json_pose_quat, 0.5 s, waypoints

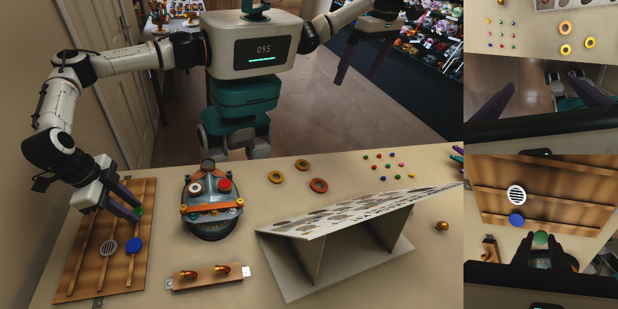R 413 -492 78, 8 32 -94, -97 24 0, 35. L 330 240 314, 0 0 -100, 0 -100 0, 128. Base. Camera 791 -383 610, -65 29 -70, 38 93 4
{"right": {"position": [0.413, -0.492, 0.078], "rotation": [0.133, -0.609, 0.775, 0.104], "gripper": 0.035}, "left": {"position": [0.330, 0.240, 0.314], "rotation": [0.000, 1.000, 0.000, 0.000], "gripper": 0.128}, "base": [0.000, 0.000, 0.000]}

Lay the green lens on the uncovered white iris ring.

{"right": {"position": [0.402, -0.349, 0.145], "rotation": [0.016, -0.619, 0.785, 0.012], "gripper": 0.029}, "left": {"position": [0.330, 0.241, 0.314]}}
